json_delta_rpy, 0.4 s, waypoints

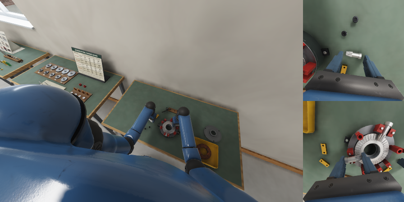R 480 -35 944, 0 0 -100, -50 87 0, 49. L 462 198 895, 0 0 -100, 23 97 0, 62. Base. Camera 97 29 1759, 53 23 -82, 40 -92 0

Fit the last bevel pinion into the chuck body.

{"right": {"position": {"x": 0.4, "y": 0.0, "z": -17.2}, "rotation": {"roll": 0.0, "pitch": -0.1, "yaw": -0.9}, "grip": 0.41}, "left": {"position": {"x": -1.6, "y": 0.5, "z": -19.7}, "rotation": {"roll": 0.0, "pitch": -0.1, "yaw": 0.8}}, "base": {"forward": -0.1, "left": 0.3, "turn_left": 0.0}}
